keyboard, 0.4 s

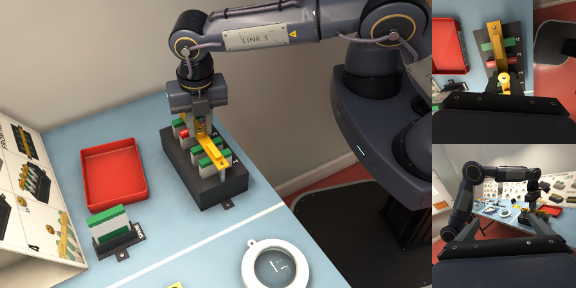R 243 418 875, -36 15 -92, -92 13 38, 110. L -53 622 620, 0 100 0, 98 0 22, 25. Camera 1603, -2 73 68, 100 3 0

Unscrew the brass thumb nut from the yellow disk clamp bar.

L> q36 x25
